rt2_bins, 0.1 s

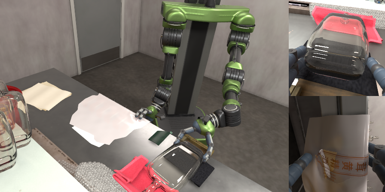R 567 -461 715, 76 -65 0, 0 0 100, 88, tips 0 -52 145, 12 53 146, -12 53 146. L 819 -286 805, 69 -63 -35, -67 -74 0, 103, tips 0 60 146, 12 -59 147, -12 -60 147. Camera 1350 -570 1403, -83 13 -55, 11 99 7

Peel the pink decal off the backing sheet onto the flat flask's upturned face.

0 128 128 128 128 128 128 80 128 128 128 128 127 128 128 127 128 128 128 128 128 128 128 77 128 128 128 128 128 128 128 128 128
